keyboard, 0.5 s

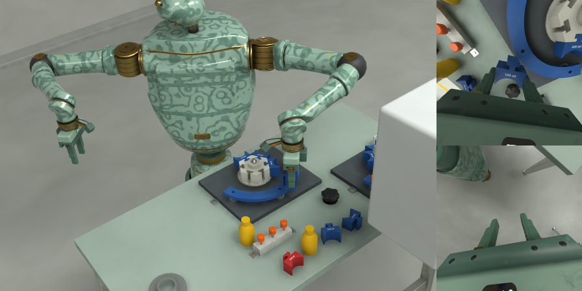R -574 1096 1478, 0 100 0, -19 0 -98, 47. L 141 1138 1336, 0 100 -2, 18 2 98, 54. Base. Camera 1244, -5 59 80, 100 8 0

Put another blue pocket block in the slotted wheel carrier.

L> a62 w70 i1 e37 x10
